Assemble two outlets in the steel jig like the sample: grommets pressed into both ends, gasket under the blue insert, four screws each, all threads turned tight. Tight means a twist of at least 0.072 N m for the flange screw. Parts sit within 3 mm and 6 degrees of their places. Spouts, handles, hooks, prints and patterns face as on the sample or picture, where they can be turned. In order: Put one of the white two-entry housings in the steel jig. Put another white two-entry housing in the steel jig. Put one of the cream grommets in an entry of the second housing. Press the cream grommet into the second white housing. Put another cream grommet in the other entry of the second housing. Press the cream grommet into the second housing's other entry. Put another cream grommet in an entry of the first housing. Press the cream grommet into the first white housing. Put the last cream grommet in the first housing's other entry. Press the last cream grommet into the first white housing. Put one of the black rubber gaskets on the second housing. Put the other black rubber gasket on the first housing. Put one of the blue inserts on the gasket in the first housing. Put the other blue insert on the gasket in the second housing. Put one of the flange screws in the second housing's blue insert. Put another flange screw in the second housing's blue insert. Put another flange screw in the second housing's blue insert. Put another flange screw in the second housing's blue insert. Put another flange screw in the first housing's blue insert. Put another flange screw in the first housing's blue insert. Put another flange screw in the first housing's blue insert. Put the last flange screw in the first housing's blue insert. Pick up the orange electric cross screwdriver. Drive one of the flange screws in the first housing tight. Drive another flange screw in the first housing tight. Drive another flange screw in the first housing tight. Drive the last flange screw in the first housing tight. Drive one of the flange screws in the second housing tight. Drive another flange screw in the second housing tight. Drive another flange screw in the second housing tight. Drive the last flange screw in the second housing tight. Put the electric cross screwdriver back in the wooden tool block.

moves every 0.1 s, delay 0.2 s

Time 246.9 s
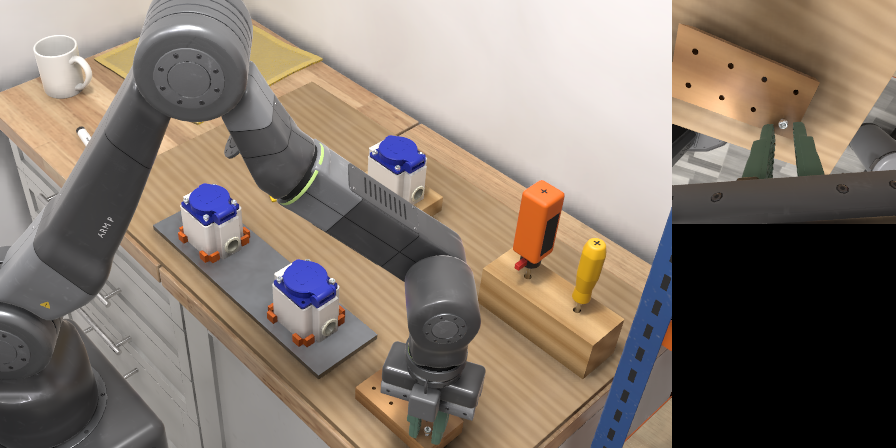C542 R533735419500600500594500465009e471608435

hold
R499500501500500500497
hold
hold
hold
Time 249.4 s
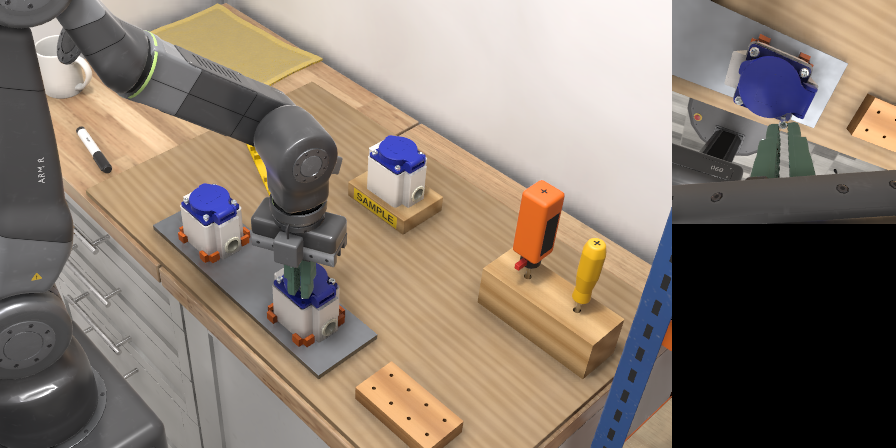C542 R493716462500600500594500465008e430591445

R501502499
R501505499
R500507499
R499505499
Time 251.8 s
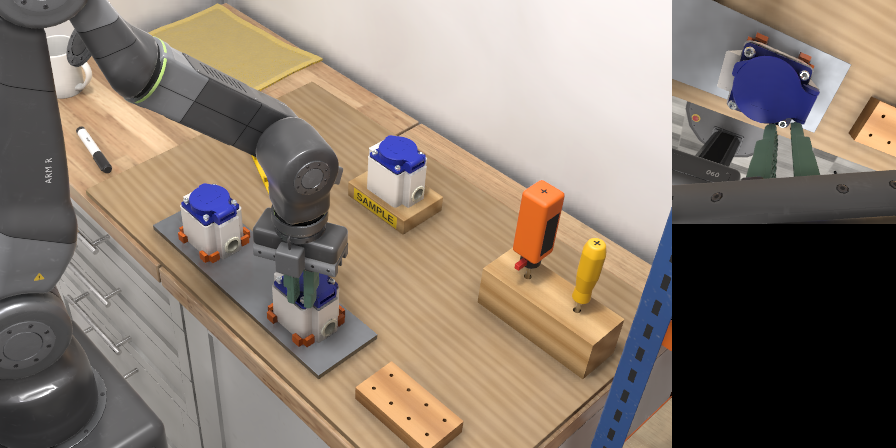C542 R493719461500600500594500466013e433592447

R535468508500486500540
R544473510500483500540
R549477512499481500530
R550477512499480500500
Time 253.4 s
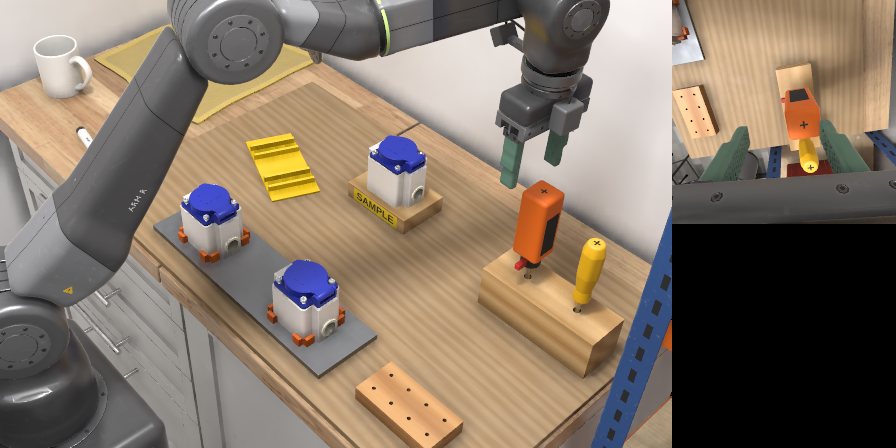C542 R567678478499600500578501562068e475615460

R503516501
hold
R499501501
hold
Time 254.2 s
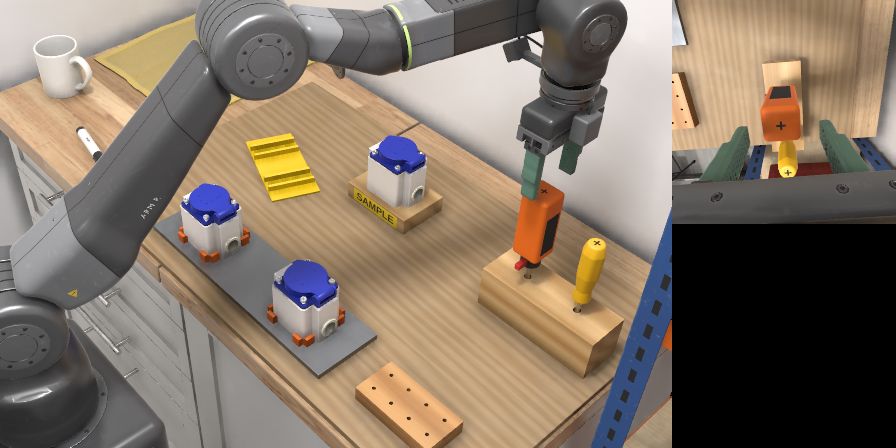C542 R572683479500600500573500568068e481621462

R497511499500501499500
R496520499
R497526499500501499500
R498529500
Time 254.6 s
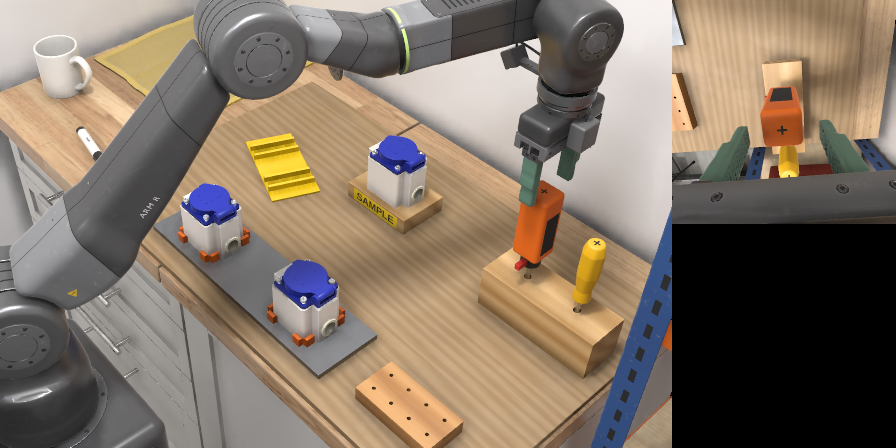C542 R572687479501600500574500567068e481621462

R499530500
R499527500
R499521500
R498513500
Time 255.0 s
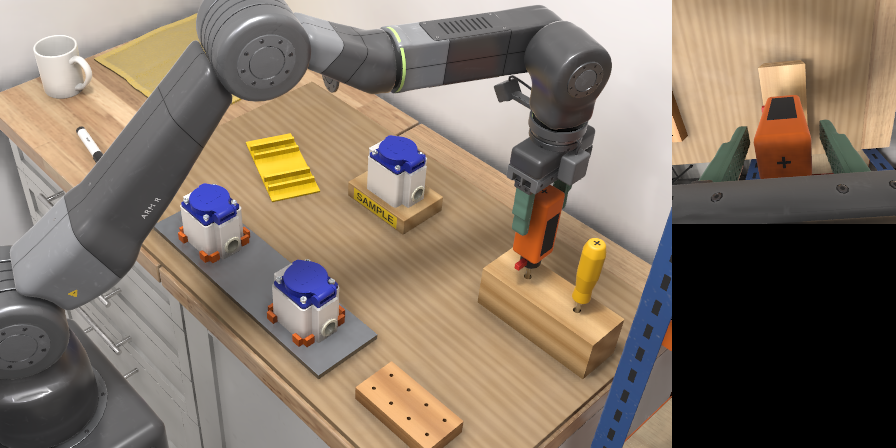C542 R572700479501600500574500567068e481621462

R498505500
hold
hold
R499499500500500500460
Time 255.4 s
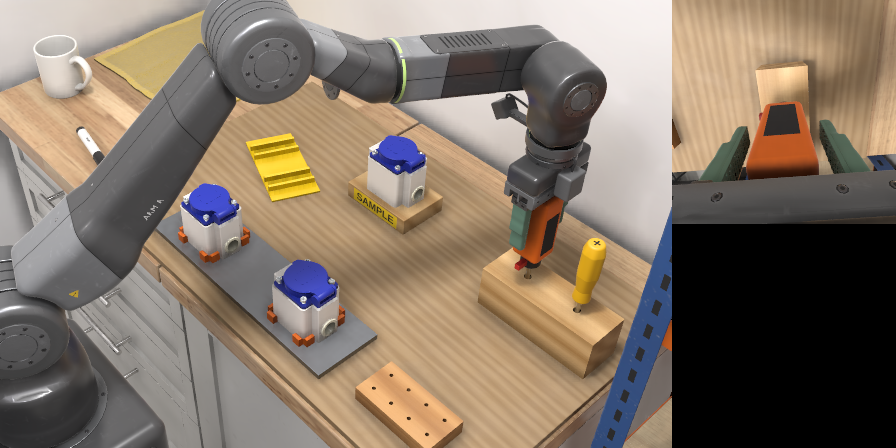C542 R572704479501600500574499567068e482623462

R499499500500500500460
R498499500500500500460
R498499500500500500460
R499499500500500500460
R498499500500500500490
R498499500500500500490
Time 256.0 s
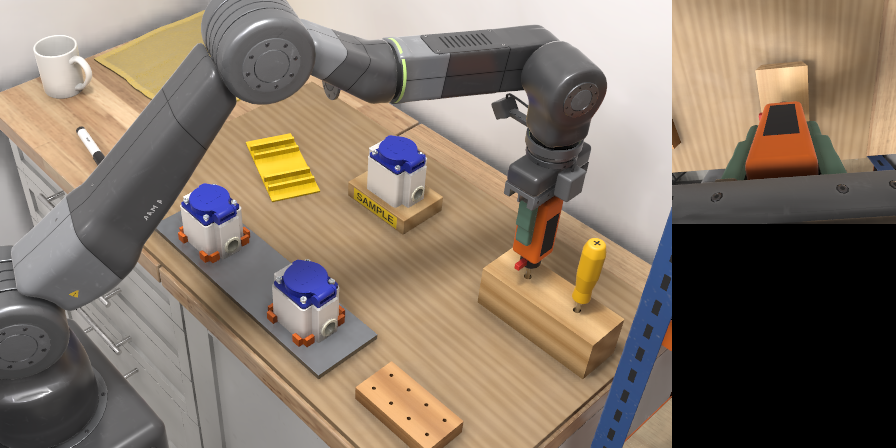C542 R572705479501600500574500567042e482623462

R498499500500500500490
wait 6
R497499500
hold
hold
hold
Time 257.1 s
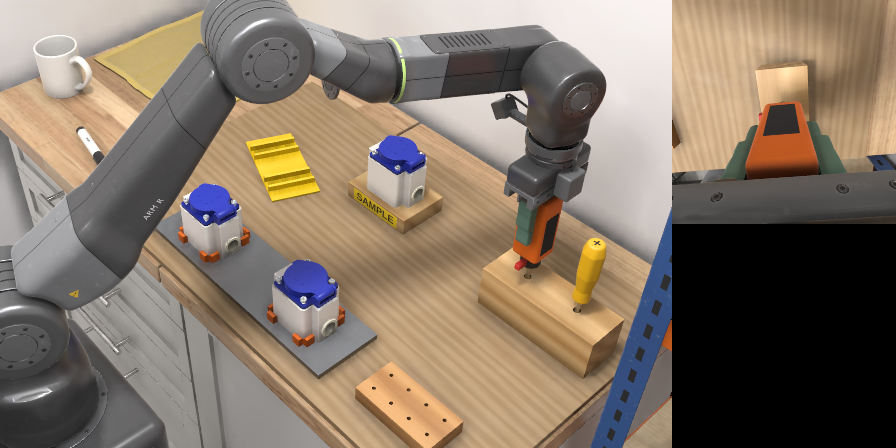C542 R571705479501600500574499567042e482622462

R498486500
R498472500
R498456500
R496449500
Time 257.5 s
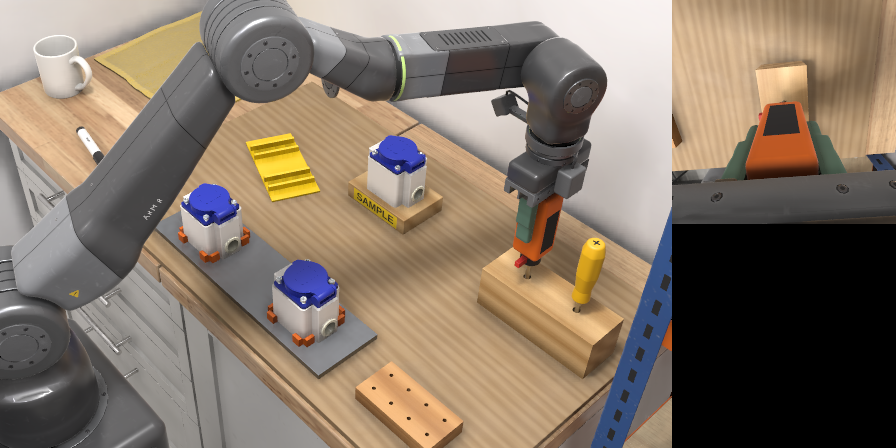C542 R571703479501600500574499567042e482622462

R490452499
R481463498
R468476497
R456486495
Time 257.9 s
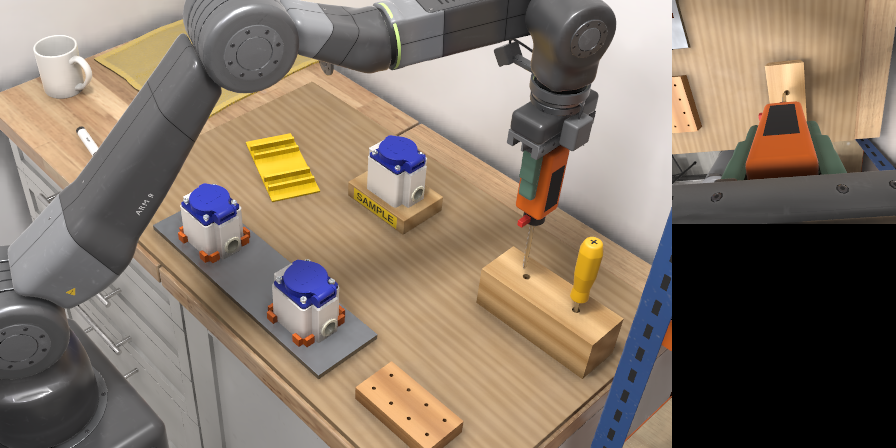C542 R569683479501600500574499567042e478618461

R448490494
R445491493
R444492494
R444492494500500501500
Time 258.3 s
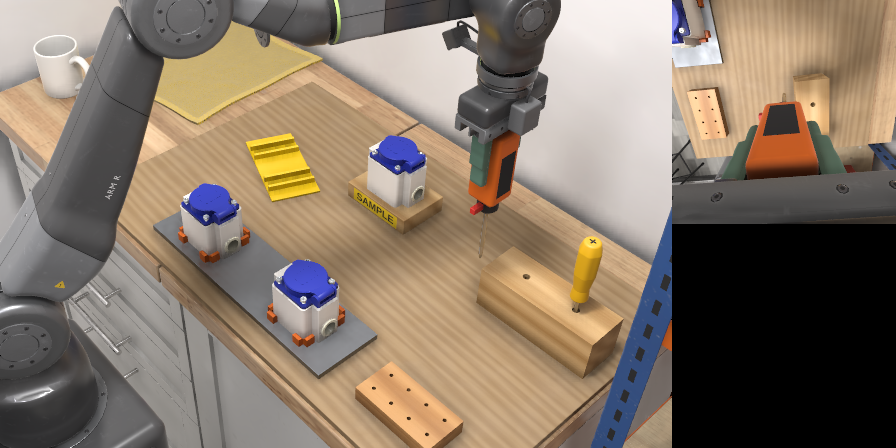C542 R550677477501600500574499567042e463606457

R445491494
R445491494
R445492493
R447493494
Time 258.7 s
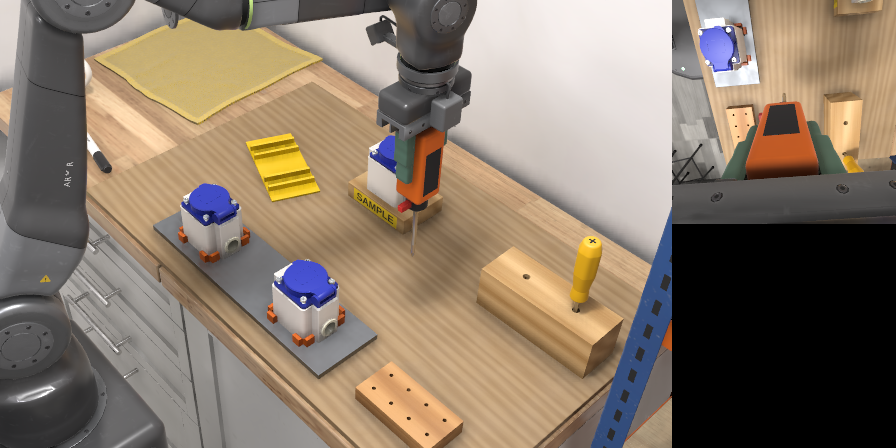C542 R527675474501600500574499567042e442595450

R455499495
R465506496
R480514497
R491518499
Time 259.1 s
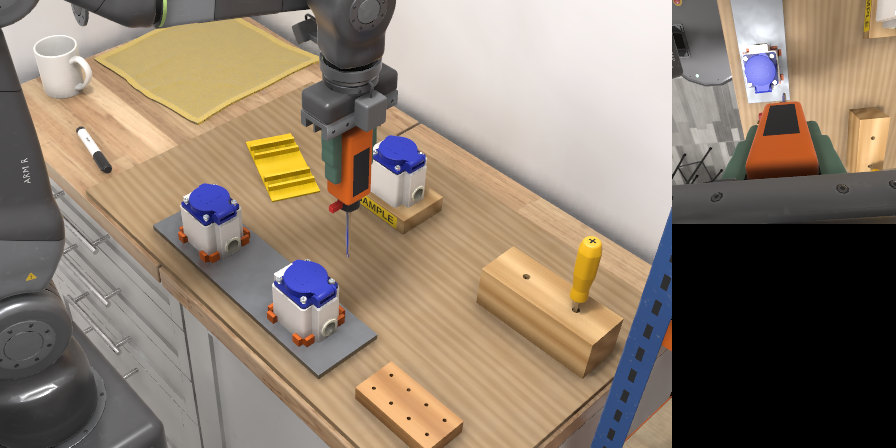C542 R506674472501600500574500567042e424590442

R497513500
hold
hold
hold
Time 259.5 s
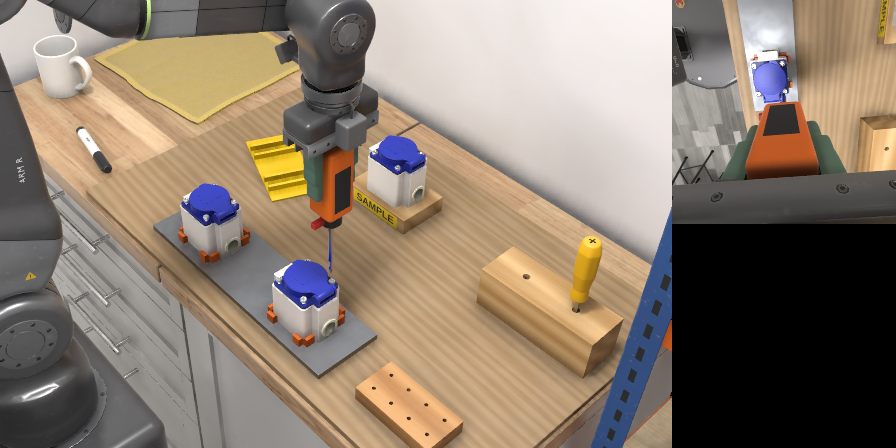C542 R503680471500600500574500567042e421590441

hold
R500499500
R501500500
hold
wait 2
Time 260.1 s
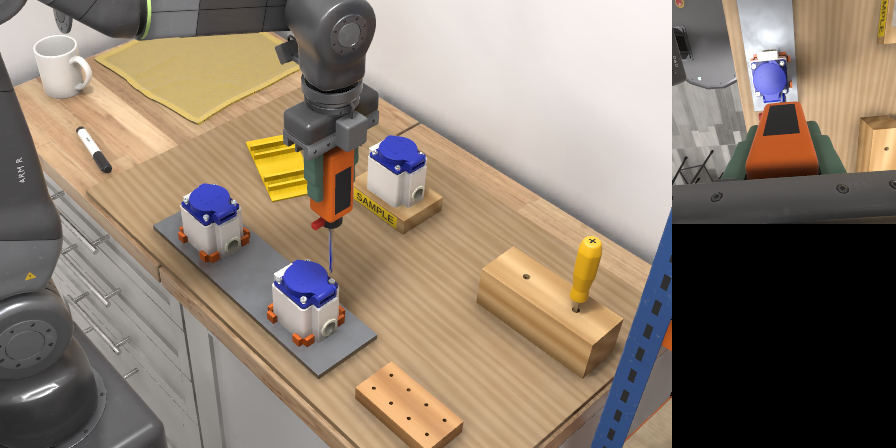C542 R503680471500600500574500567042e421590441

R499504500
R499510500
R499512500
R499509500
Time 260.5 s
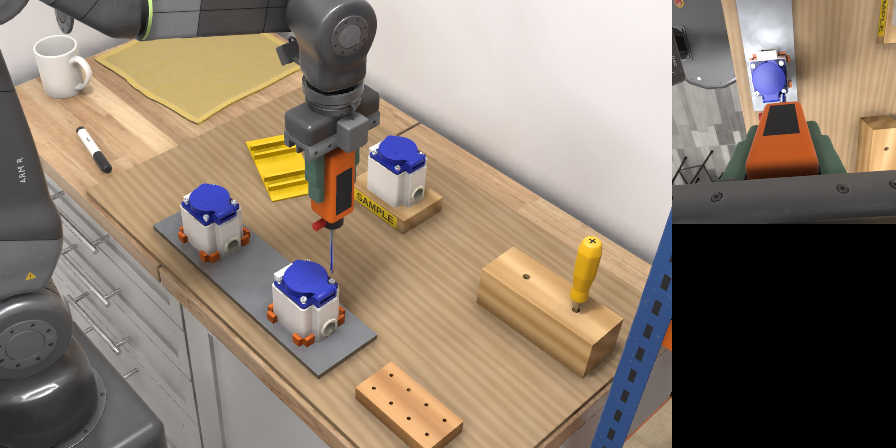C542 R503681471500600500574500567042e422590441

R499508500
R499508500
R499509500
hold
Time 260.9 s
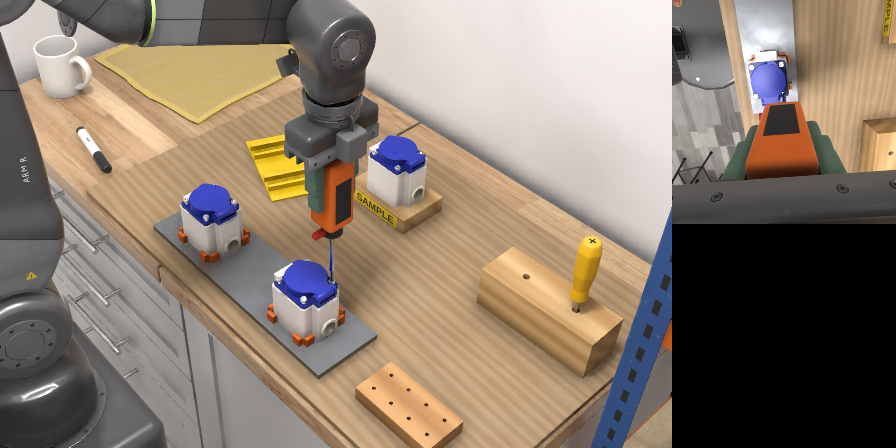C542 R503685472500600500574500567042e423590442

R500509500
hold
hold
hold
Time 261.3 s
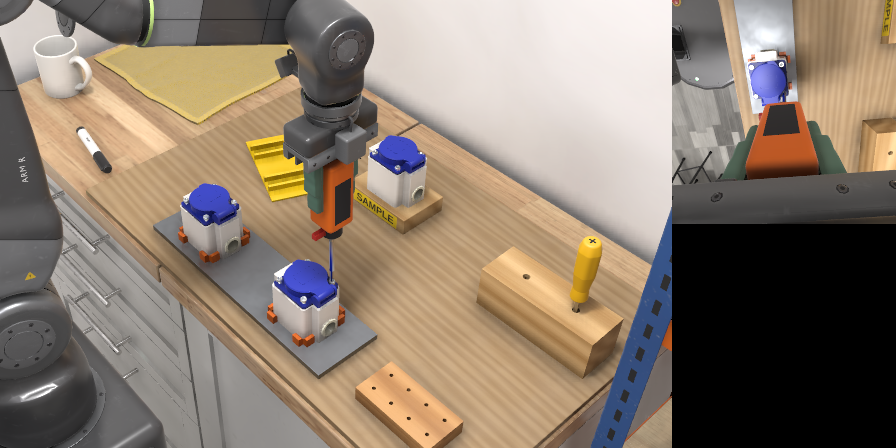C542 R503685471501600500574499567042e423590442

hold
hold
hold
hold
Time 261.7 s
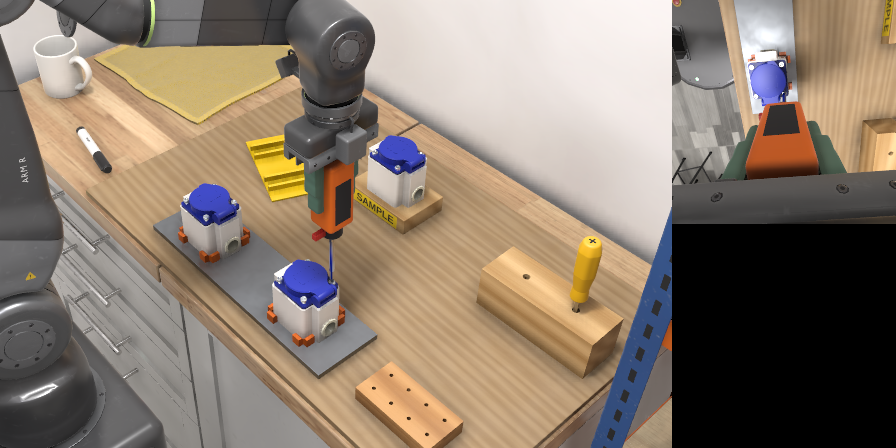C542 R503685471501600500574500567042e423590442

hold
hold
hold
hold
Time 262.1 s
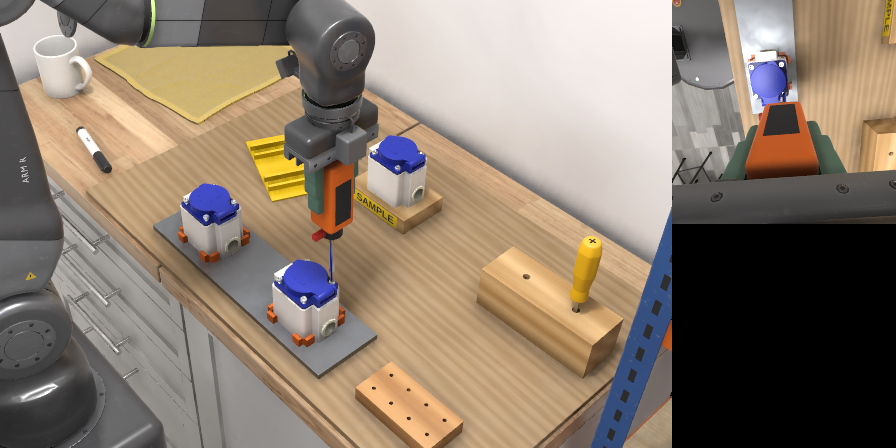C542 R503685471501600500574500567042e423590442

hold
hold
hold
hold
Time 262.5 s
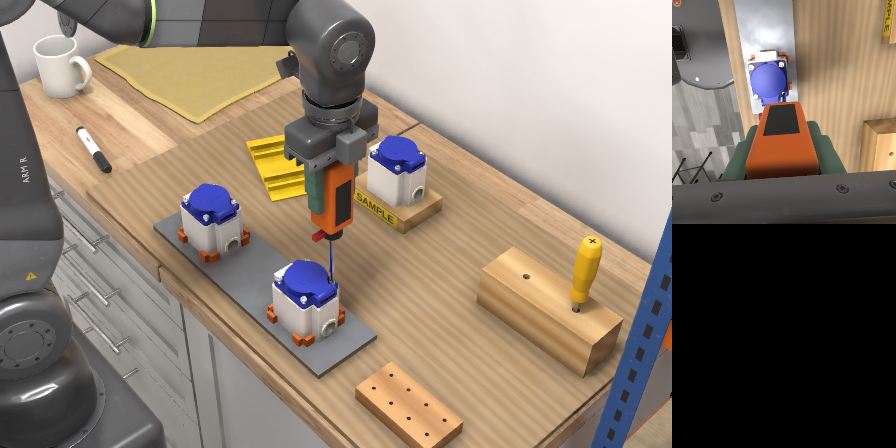C542 R503685471500600500574500567042e423590442

hold
hold
hold
hold
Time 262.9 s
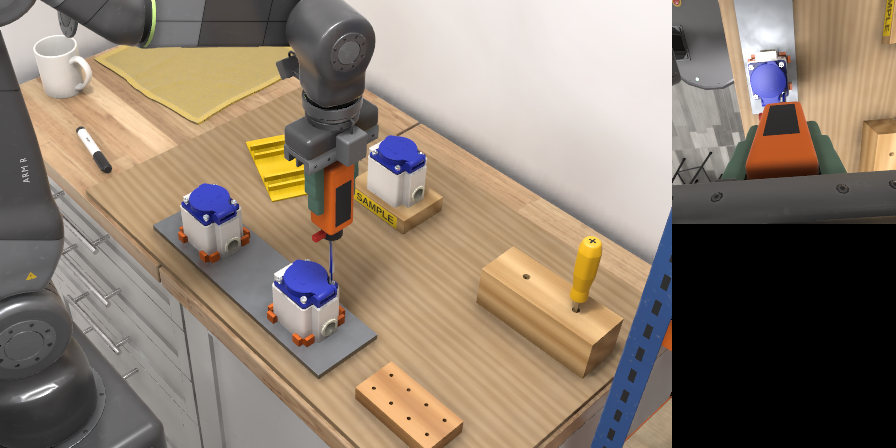C542 R503685471500600500574500567042e423590442

hold
hold
hold
hold
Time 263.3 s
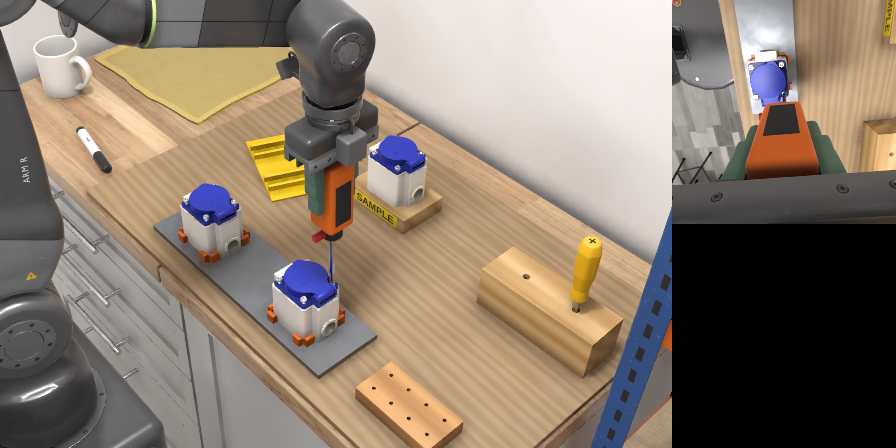C542 R503685472500600500574500567042e423590442

hold
hold
hold
hold
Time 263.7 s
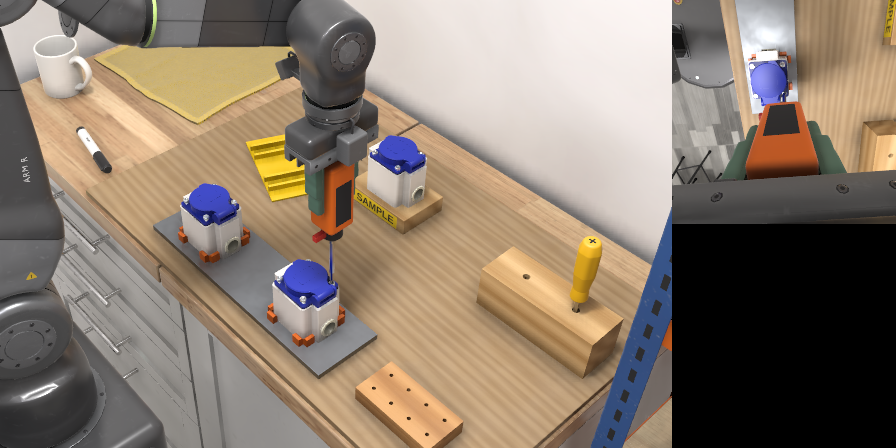C542 R503685472500600500573500568042e423590443

R499502500
R499499500500501500500
R499498500500494500500
R499497499500488500500
R499490499501491500500
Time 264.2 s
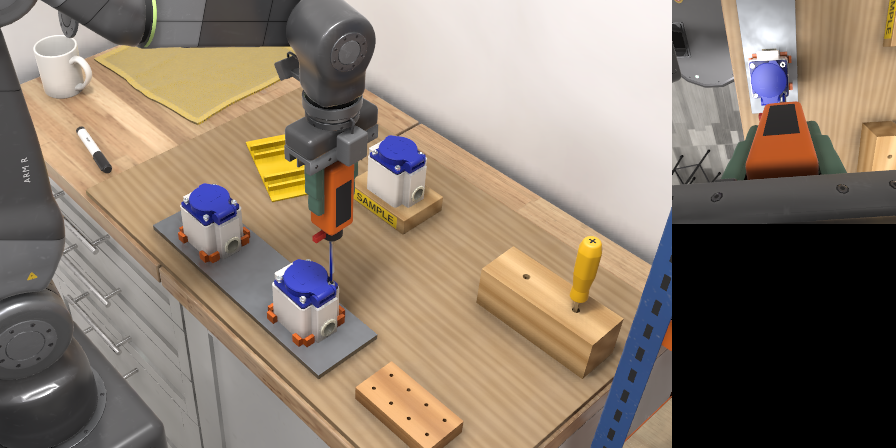C542 R503685472500600500572500570042e423590442

R499484499
R497485498500500500500
R494490495499502500500
R486495488500506500500
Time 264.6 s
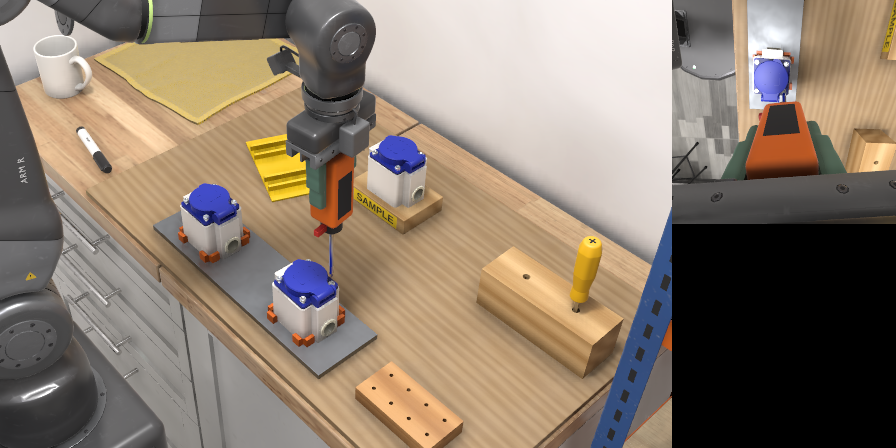C542 R503682471500600500564500577042e422590441

R479498482500509500500
R479499482500508500500
R484500487500506500500
R491505493500504500500
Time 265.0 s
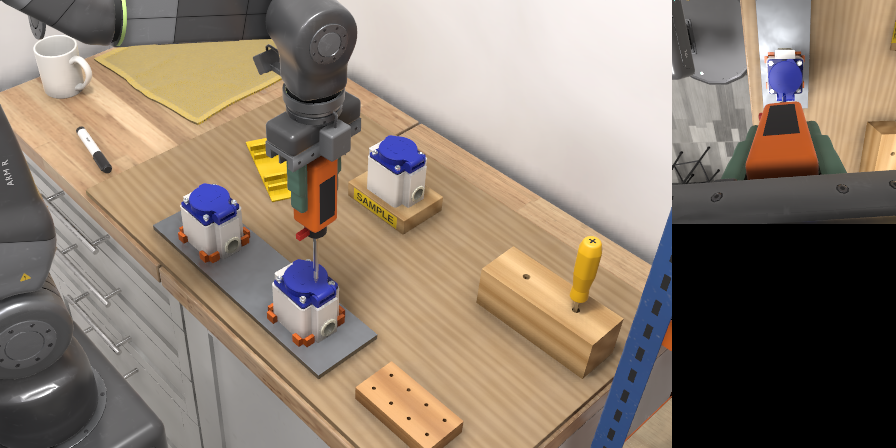C542 R498680467500600500570500572042e416589438

R496510497
R499511499
R499510500
R500508500
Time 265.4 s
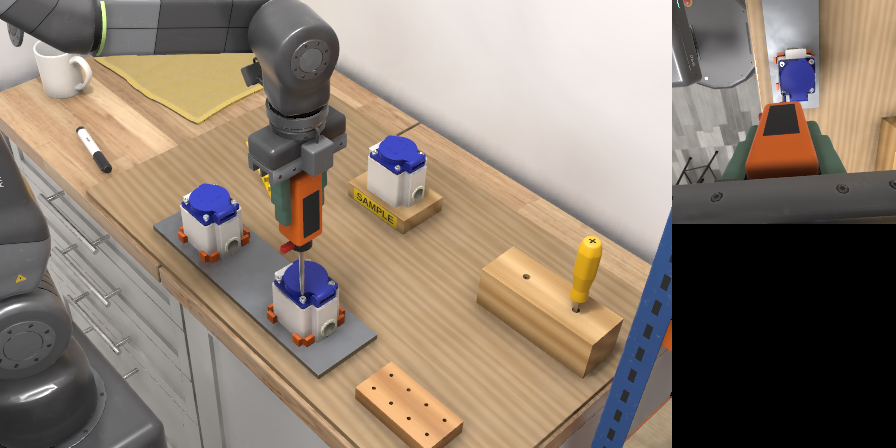C542 R493683463500600500574500567042e412589435

R499508500
R499509500
hold
R500509500
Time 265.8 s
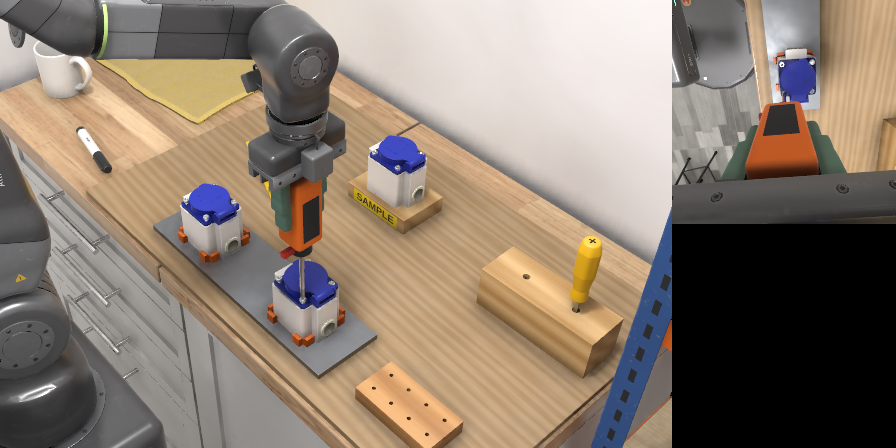C542 R493685463501600500574499567042e413589436

hold
hold
hold
hold
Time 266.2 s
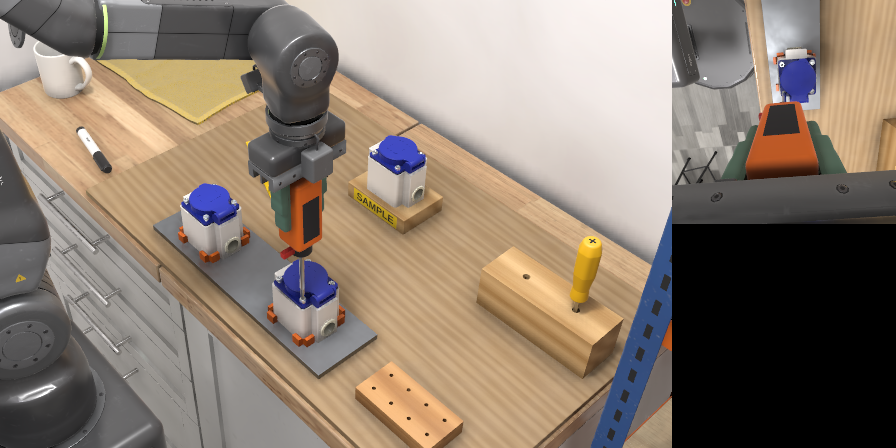C542 R493685463501600500574499567042e413589436

hold
hold
hold
hold
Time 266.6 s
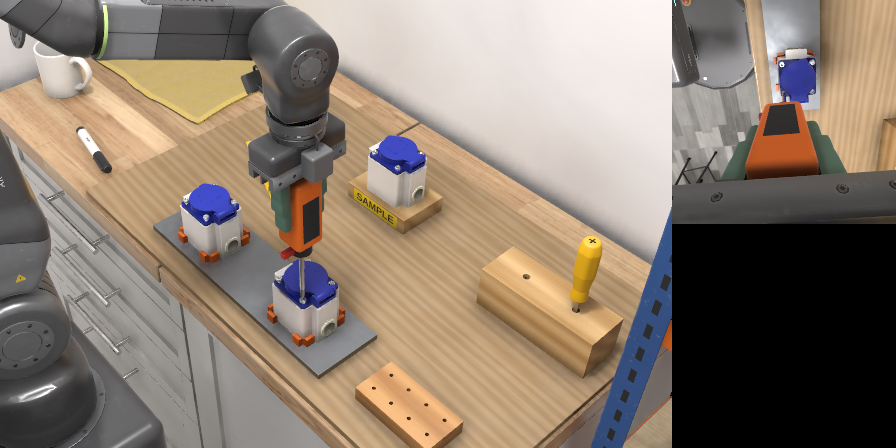C542 R493685463501600500574499567042e413589436

hold
hold
hold
hold
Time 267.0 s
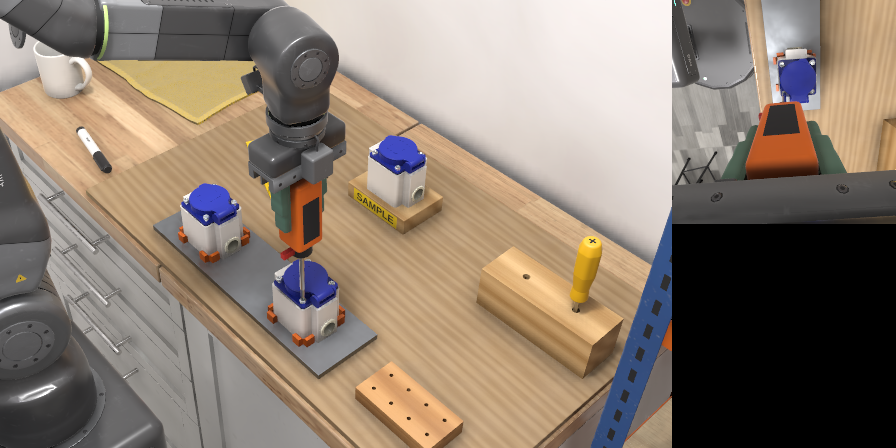C542 R493685463501600500574499567042e413589436

hold
hold
hold
hold
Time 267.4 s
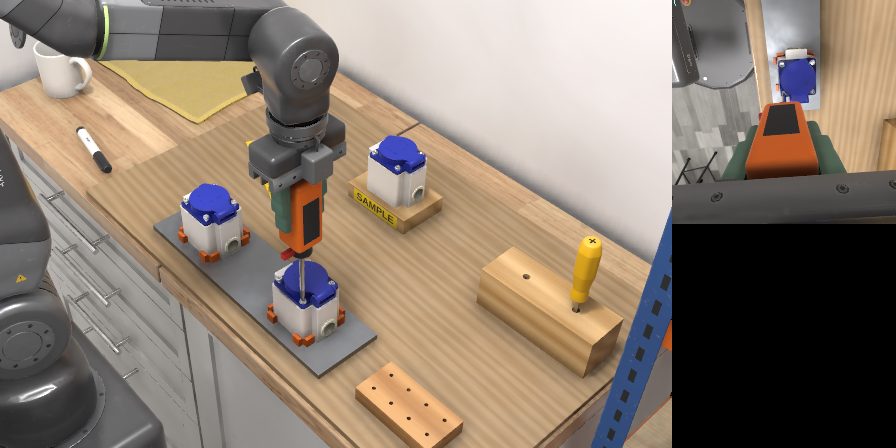C542 R493685463501600500574499567042e413589436

hold
hold
hold
hold
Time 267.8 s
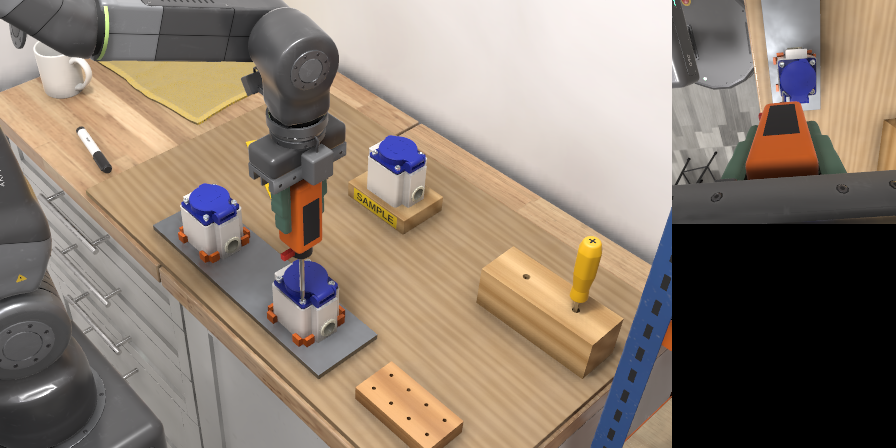C542 R493685463501600500574499567042e413589436

hold
hold
hold
hold
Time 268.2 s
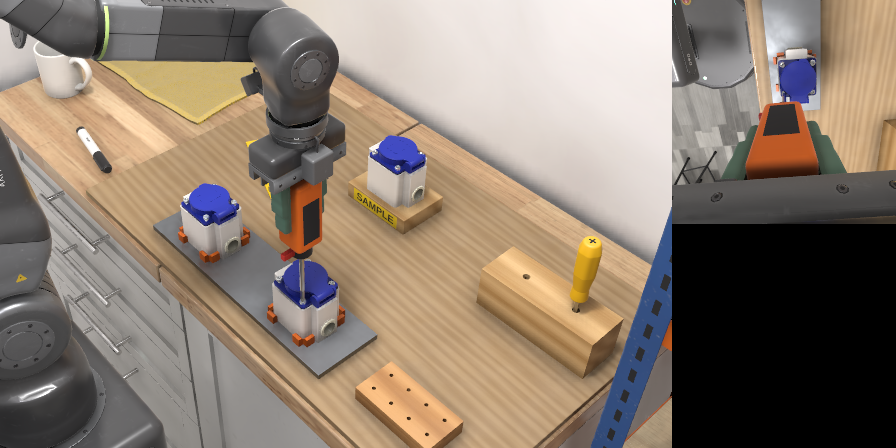C542 R493686463501600500574499568042e413589436

hold
hold
hold
hold
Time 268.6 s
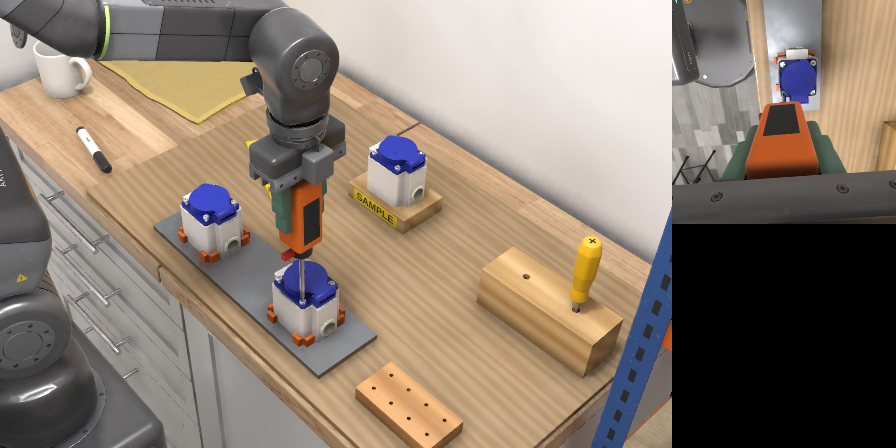C542 R493686463501600500573500569042e413589436

R499502500
R499499500500501501500
R500498500500495501500
R499497500500488501500
R499490500500490500500
R498484500
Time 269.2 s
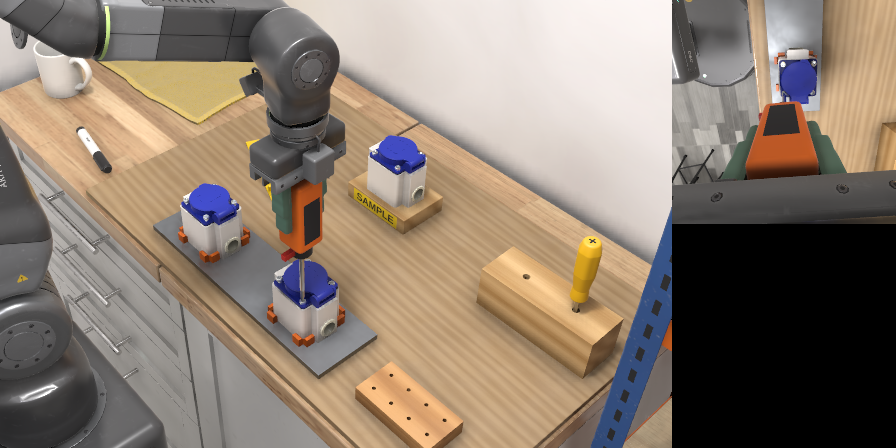C542 R493685463500600500570500571042e413589436

R497485502500501500500
R495490506500503500500
R488495514500506500500
R482498520500508500500
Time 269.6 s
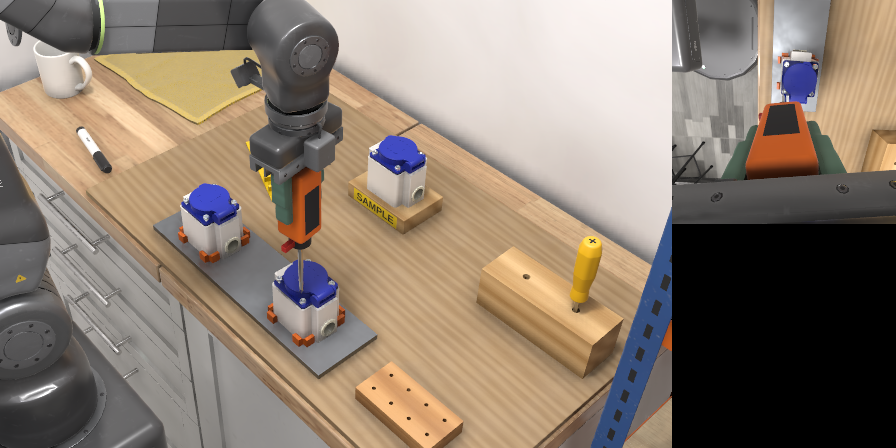C542 R493681463500600500564500577042e411589435

R482500519500508500500
R486501515500507500500
R492505509
R496510504
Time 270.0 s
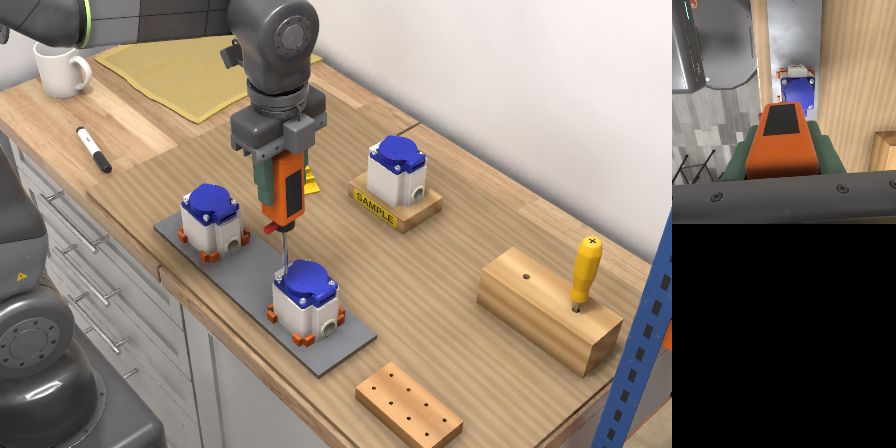C542 R488680469500600500571500571042e408589433

R499511501501501500500
R500510500
R500508499500500500500
R499509500
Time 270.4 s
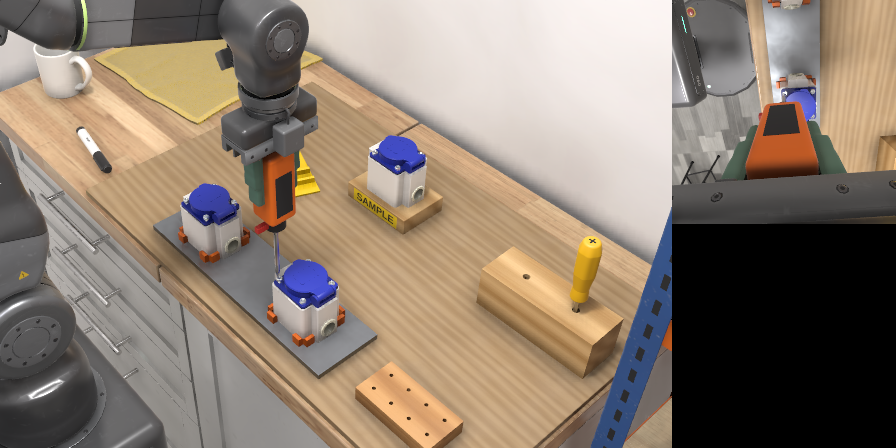C542 R485684473500600500574500567042e409589434

hold
hold
hold
hold
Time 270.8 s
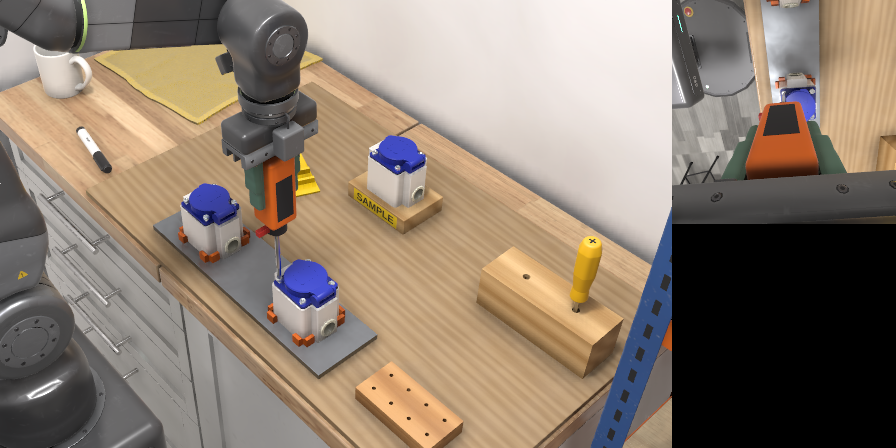C542 R485685473501600500574499567042e409588434

hold
hold
hold
hold
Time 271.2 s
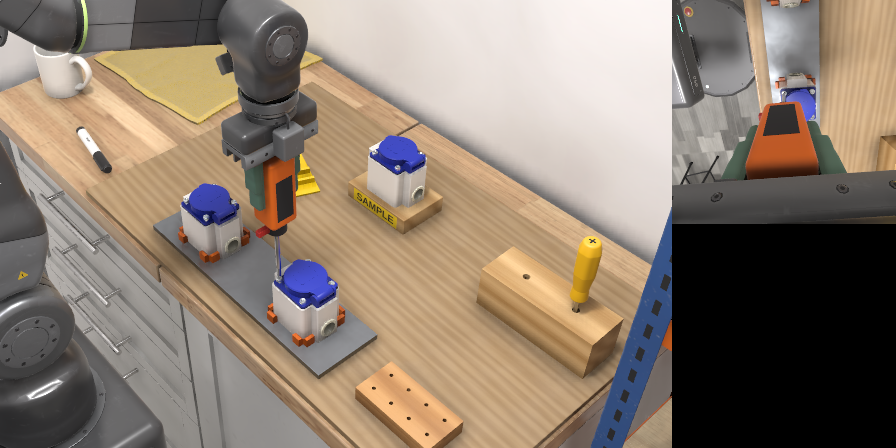C542 R485685473501600500574499567042e409589434

hold
hold
hold
hold
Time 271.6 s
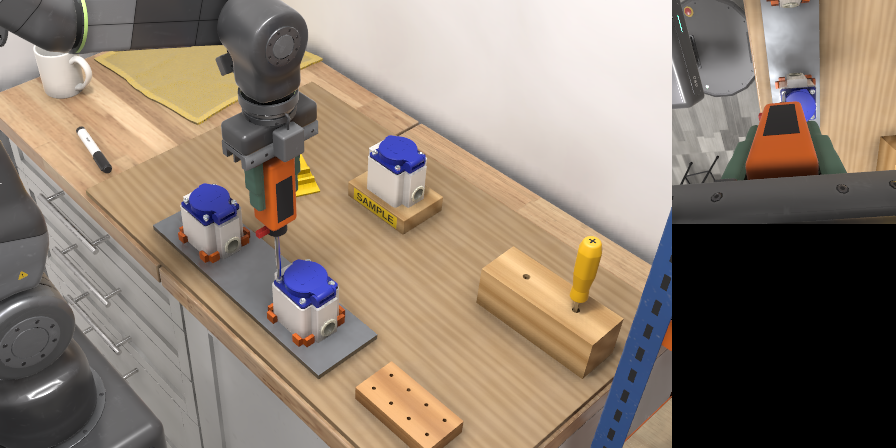C542 R485685473501600500574499567042e410589434

hold
hold
hold
hold
